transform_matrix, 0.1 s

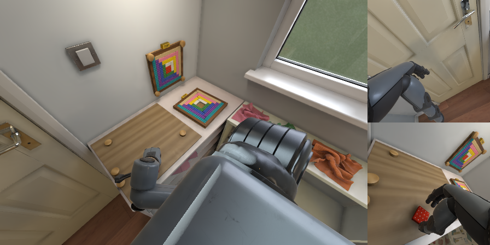R 356 -154 54, -1 0 -100, 72 -69 -1, 51, tips 17 13 124, 27 80 125, 6 80 125, -13 40 66. L 495 472 236, 0 0 -100, -100 0 0, 96, tips 17 13 122, 29 -106 123, 6 -107 125, -18 -107 121. Base. Head -50 51. Camera 99 -58 639, 40 -49 -78, -77 -64 0
right matrix: 0.692 0.722 -0.009 0.356 0.722 -0.692 0.000 -0.154 -0.006 -0.007 -1.000 0.054; gripper: 0.051; thumb: 0.017 0.013 0.124; index: 0.027 0.080 0.125; middle: 0.006 0.080 0.125; ring: -0.013 0.040 0.066
left matrix: 0.000 -1.000 -0.001 0.495 -1.000 0.000 0.000 0.472 0.000 0.001 -1.000 0.236; gripper: 0.096; thumb: 0.017 0.013 0.122; index: 0.029 -0.106 0.123; middle: 0.006 -0.107 0.125; ring: -0.018 -0.107 0.121
base: 0.000 0.000 0.000
head: -0.878 0.888

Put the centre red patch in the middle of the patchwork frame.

right matrix: 0.686 0.728 -0.009 0.356 0.728 -0.686 0.000 -0.154 -0.006 -0.007 -1.000 0.048; index: 0.026 0.080 0.125
left matrix: 0.000 -1.000 0.000 0.495 -1.000 0.000 0.000 0.472 0.000 0.000 -1.000 0.236
head: -0.876 0.888
